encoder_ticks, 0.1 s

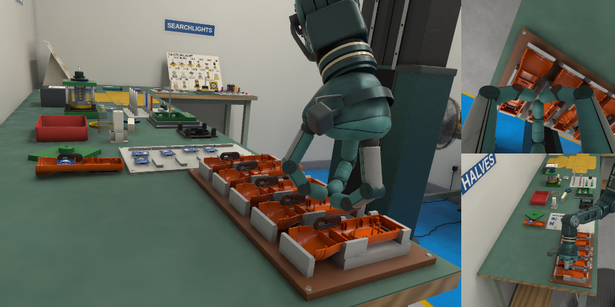R joints -52 6 93 25 -72 135, 279 322 63, 1 -6 -100, 8 -99 6, 7, tips 0 -14 136, 9 5 134, -9 5 133. Torso joints 799. Base. Camera 537 634 225, -35 -90 -27, -94 34 8
1452,2114,3108,2334,1231,3589,7,0,-14,136,9,5,134,-9,5,133,799,0,0,2048

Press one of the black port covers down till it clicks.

1456,2108,3149,2350,1216,3596,11,0,-14,136,12,6,136,-12,7,136,799,0,0,2048
